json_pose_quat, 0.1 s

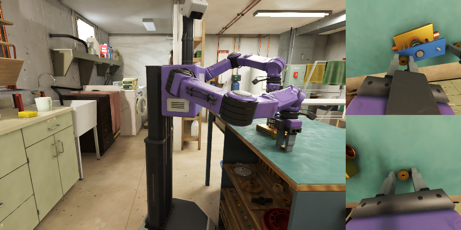R 508 -157 18, 0 0 -100, 37 -93 0, 44. L 490 86 145, 0 0 -100, -9 -100 0, 26. Base. Camera 260 -958 307, -28 93 -22, 96 29 0
{"right": {"position": [0.508, -0.157, 0.018], "rotation": [0.001, -0.982, -0.187, 0.000], "gripper": 0.044}, "left": {"position": [0.490, 0.086, 0.145], "rotation": [0.000, 0.999, -0.044, 0.000], "gripper": 0.026}, "base": [0.000, 0.000, 0.000]}

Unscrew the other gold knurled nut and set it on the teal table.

{"right": {"position": [0.508, -0.157, 0.055], "rotation": [0.001, -0.987, -0.163, 0.000]}, "left": {"rotation": [0.000, 0.996, 0.090, 0.000], "gripper": 0.001}}
